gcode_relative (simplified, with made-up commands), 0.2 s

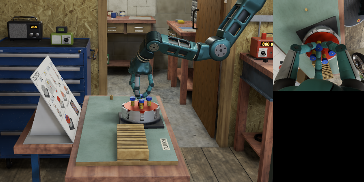R 563 43 121, 0 1 -100, -71 70 1, 16, tips 0 -15 151, 15 8 151, -15 9 152. Base. Camera 555 1655 597, 1 -96 -27, -100 -2 2

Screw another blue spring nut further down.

G91 G1 X-0.5 Y0.0 Z0.7 A0.1 B0.0 C-23.2 S1.7
M100 (thumb) 0.0 3.1 -3.0
M100 (index) -3.5 -2.3 -3.4
M100 (middle) 3.7 -2.4 -3.4
